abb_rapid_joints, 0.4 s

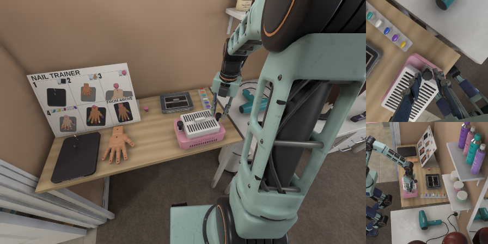R joints 3 16 -6 108 2 56 -162, 465 -59 127, 0 0 -100, -46 -89 0, 35. Torso joints 225. Base. Camera -2 131 599, 66 -3 -75, -5 -100 0
MoveAbsJ [2.8,16.1,-5.7,108.3,1.9,55.9,-161.7], vmax, fine, tool0;
g_MoveTo 35.4;
Set_torso [224.6];
Set_base [0.0,0.0,0.0];

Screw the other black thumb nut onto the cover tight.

MoveAbsJ [3.6,16.1,-4.9,108.2,1.6,56.1,-166.6], vmax, fine, tool0;
g_MoveTo 20.5;
Set_base [-0.1,0.0,0.0];
